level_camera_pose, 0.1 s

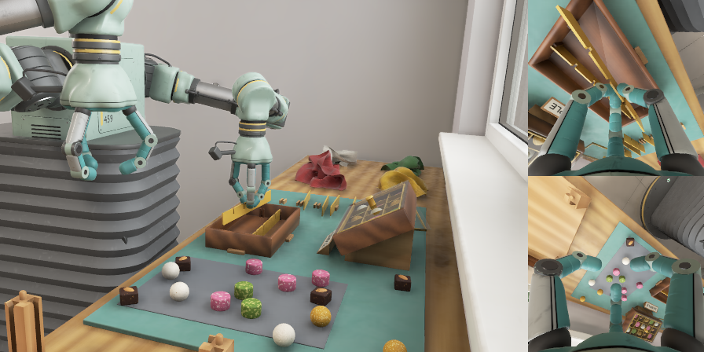R -216 154 646, 1 100 1, 23 -1 97, 44, tips 0 -30 132, 26 15 132, -26 15 132. L -21 298 1048, 0 100 0, -89 0 46, 2, tips 0 10 147, 7 -5 146, -7 -5 146. Base. Camera 384, 1 22 97, 100 -4 0
R446538412501600501523499597044t500500500i500500500m500500500 L495575512500600500411500546002t500500500i500500500m500500500 B500500500

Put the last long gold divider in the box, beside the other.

L495575512500600500411500546000t500495497i495504497m506505496
